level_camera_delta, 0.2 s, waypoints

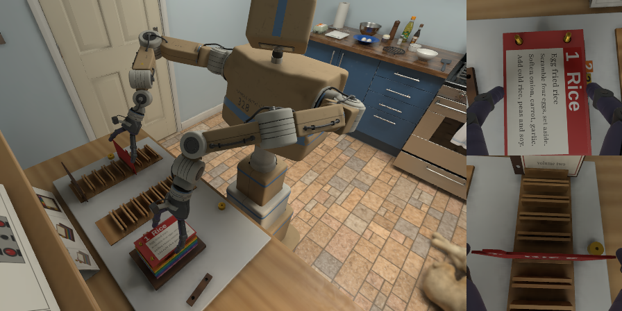R -436 678 766, -43 79 -44, -72 0 70, 126, tips 0 -92 135, 0 91 135. L -174 675 388, -31 89 -33, -72 1 70, 98, tips 0 59 146, 0 -56 147. Base. Camera 786, 2 67 74, 100 -4 0

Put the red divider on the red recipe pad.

R501500499t500503502i500498501 L500503500500500500485t500494501i500510501 B500500500
